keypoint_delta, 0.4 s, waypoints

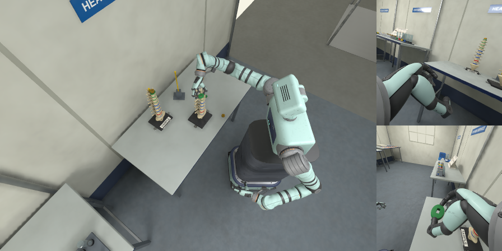R 41 907 659, 35 82 -45, -81 2 -59, 21, tips 14 16 91, 14 62 92, 5 38 53. L 272 1292 249, -35 39 85, 93 20 30, 34, tips 13 -7 93, 13 -72 93, 5 -37 62. Base. Camera 2056, -3 89 46, 100 4 0

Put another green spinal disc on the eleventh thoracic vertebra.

R500500500488500491513499509t501504499i501495498m500500499 L500500500505501501496499498t501500500i500500500m500500500 B480392564
